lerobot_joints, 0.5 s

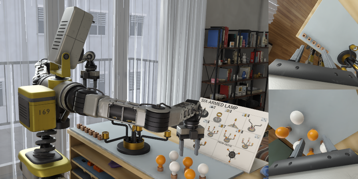R joints 80 68 -82 88 86 -88 -44, 456 -410 106, 0 0 -100, 90 -44 -1, 60. L joints 117 71 -98 106 -77 105 -118, 391 350 267, 0 0 -100, 43 -90 0, 60. Torso joints 442. Base. Camera -500 -1215 613, 61 77 -18, 79 -62 3
{"right_j1.pos": 79.6, "right_j2.pos": 67.7, "right_j3.pos": -81.9, "right_j4.pos": 87.9, "right_j5.pos": 86.3, "right_j6.pos": -88.4, "right_j7.pos": -44.3, "right_grip.pos": 54, "left_j1.pos": 117.2, "left_j2.pos": 70.7, "left_j3.pos": -97.5, "left_j4.pos": 105.6, "left_j5.pos": -76.5, "left_j6.pos": 105.1, "left_j7.pos": -118.3, "left_grip.pos": 55, "t1.pos": 442.3, "forward.pos": 0.0, "left.pos": 0.0, "turn_left.pos": 0.0}

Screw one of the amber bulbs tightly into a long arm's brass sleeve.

{"right_j1.pos": 77.9, "right_j2.pos": 67.3, "right_j3.pos": -82.3, "right_j4.pos": 87.6, "right_j5.pos": 85.6, "right_j6.pos": -86.6, "right_j7.pos": -44.1, "right_grip.pos": 54, "left_j1.pos": 117.2, "left_j2.pos": 70.7, "left_j3.pos": -97.6, "left_j4.pos": 105.6, "left_j5.pos": -76.5, "left_j6.pos": 105.1, "left_j7.pos": -118.3, "left_grip.pos": 55, "t1.pos": 442.3, "forward.pos": -0.1, "left.pos": 0.0, "turn_left.pos": 0.0}
